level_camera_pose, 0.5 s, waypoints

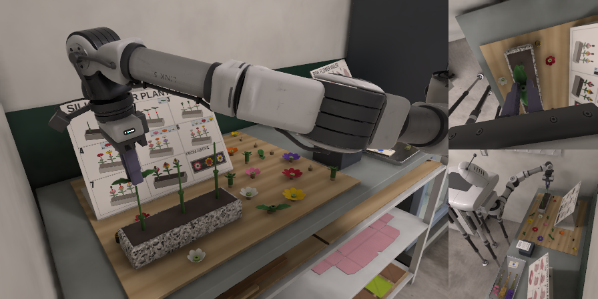R -178 256 481, 8 99 7, -59 -1 81, 14. Base. Camera 443, -1 40 92, 100 4 0
R455564370508599507441499581014 B500500500

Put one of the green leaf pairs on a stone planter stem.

R455566370508599507441499580011
